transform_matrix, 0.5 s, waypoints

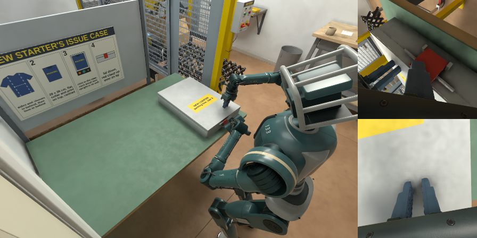R 447 -276 92, 9 -1 -100, -11 -99 0, 16. L 354 -178 82, 50 -65 -57, 31 75 -58, 0. Base. Camera 74 671 907, 45 -55 -70, -76 -65 2
right matrix: 0.990 -0.111 0.088 0.447 -0.111 -0.994 -0.013 -0.276 0.089 0.003 -0.996 0.092; gripper: 0.016
left matrix: -0.805 0.313 0.505 0.354 -0.113 0.754 -0.647 -0.178 -0.583 -0.577 -0.572 0.082; gripper: 0.000
base: 0.000 0.000 0.000

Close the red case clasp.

right matrix: 0.990 -0.111 0.088 0.447 -0.111 -0.994 -0.013 -0.276 0.089 0.004 -0.996 0.085
left matrix: -0.809 0.308 0.500 0.363 -0.116 0.751 -0.650 -0.179 -0.576 -0.584 -0.571 0.082
